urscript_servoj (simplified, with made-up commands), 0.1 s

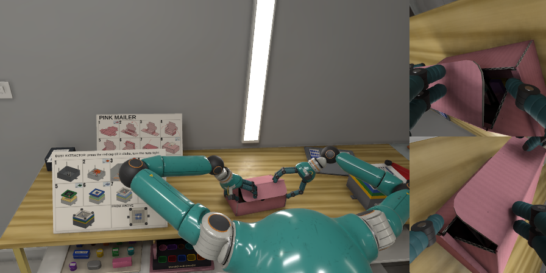R joints 76 76 -35 110 117 -64 -25, 495 -123 112, 2 74 -67, 35 62 70, 75, tips 0 -46 146, 12 44 146, -12 47 147. L joints 122 79 -86 129 97 -41 -30, 455 50 108, 18 -59 -78, 33 79 -52, 64, tips 0 39 145, 12 -42 147, -12 -42 146. Torso joints 346. Base. Camera -565 352 944, 87 -11 -48, -11 -99 3
right: servoj([1.3265, 1.3255, -0.6128, 1.9114, 2.0506, -1.1149, -0.4299])
right: rq_move(104)
right: set_thumb([0.000, -0.046, 0.146])
right: set_index([0.012, 0.044, 0.146])
right: set_middle([-0.012, 0.047, 0.147])
left: servoj([2.1213, 1.3850, -1.5088, 2.2450, 1.6942, -0.7163, -0.5284])
left: rq_move(126)
left: set_thumb([0.000, 0.039, 0.145])
left: set_index([0.012, -0.042, 0.147])
left: set_middle([-0.012, -0.042, 0.146])
set_torso([0.346])
set_base([0.000, 0.000, 0.0000])

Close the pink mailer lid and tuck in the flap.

right: servoj([1.3343, 1.3209, -0.6203, 1.9076, 2.0410, -1.1164, -0.4169])
right: rq_move(100)
right: set_thumb([0.000, -0.046, 0.145])
right: set_index([0.012, 0.049, 0.147])
right: set_middle([-0.012, 0.046, 0.147])
left: servoj([2.1096, 1.3764, -1.5175, 2.2419, 1.6863, -0.7090, -0.5257])
left: rq_move(114)
left: set_thumb([0.000, 0.044, 0.146])
left: set_index([0.012, -0.039, 0.147])
left: set_middle([-0.012, -0.039, 0.146])
